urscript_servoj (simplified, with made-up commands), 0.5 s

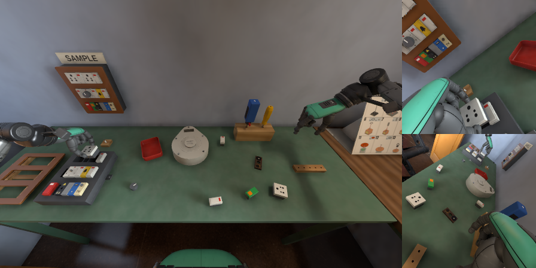R joints 76 59 -60 55 110 -95 -88, 522 -420 171, -2 -2 -100, 9 100 -2, 43, tips 15 7 125, 15 87 125, 7 44 74, -10 40 66, -22 39 59. L joints 3 53 16 102 56 -70 1, 484 462 109, 0 -3 -100, -100 0 0, 26, tips 15 -18 124, 14 -72 125, 7 -45 63, -10 -42 56, -22 -42 51. Torso joints 259. Base. Head 0 38. Camera 133 0 536, 72 0 -70, 0 -100 0
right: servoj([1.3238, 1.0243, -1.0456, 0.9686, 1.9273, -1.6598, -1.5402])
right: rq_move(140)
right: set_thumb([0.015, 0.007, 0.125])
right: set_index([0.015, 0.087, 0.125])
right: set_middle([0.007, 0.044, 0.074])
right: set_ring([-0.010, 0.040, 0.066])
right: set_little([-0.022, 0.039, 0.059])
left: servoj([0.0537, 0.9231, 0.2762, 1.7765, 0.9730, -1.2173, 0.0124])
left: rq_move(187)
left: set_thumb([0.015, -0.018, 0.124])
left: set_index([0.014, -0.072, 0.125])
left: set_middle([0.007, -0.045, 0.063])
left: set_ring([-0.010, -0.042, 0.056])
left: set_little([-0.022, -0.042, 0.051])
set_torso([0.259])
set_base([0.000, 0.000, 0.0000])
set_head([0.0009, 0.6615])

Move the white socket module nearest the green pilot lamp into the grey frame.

right: set_middle([0.007, 0.044, 0.073])
right: set_ring([-0.010, 0.041, 0.065])
right: set_little([-0.021, 0.039, 0.059])
left: servoj([0.0618, 0.9170, 0.2610, 1.7187, 0.9681, -1.1801, -0.0251])
left: rq_move(227)
left: set_thumb([0.016, -0.040, 0.119])
left: set_index([0.018, -0.050, 0.119])
left: set_middle([0.007, -0.044, 0.063])
left: set_little([-0.021, -0.042, 0.051])
set_base([0.000, 0.000, 0.0001])
